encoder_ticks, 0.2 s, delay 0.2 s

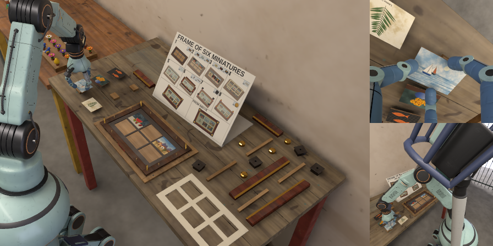R joints -29 26 101 -7 44 -46, 416 245 56, 1 1 -100, 18 98 1, 50, tips 0 -29 146, 30 17 147, -31 17 147. Torso joints 220. Base. Camera -368 -892 1075, 58 43 -69, 61 -80 1
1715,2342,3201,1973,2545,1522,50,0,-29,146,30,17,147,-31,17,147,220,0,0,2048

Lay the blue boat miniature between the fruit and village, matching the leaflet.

1814,2291,3281,1998,2514,1840,35,0,-26,145,23,14,145,-24,14,145,220,0,0,2048
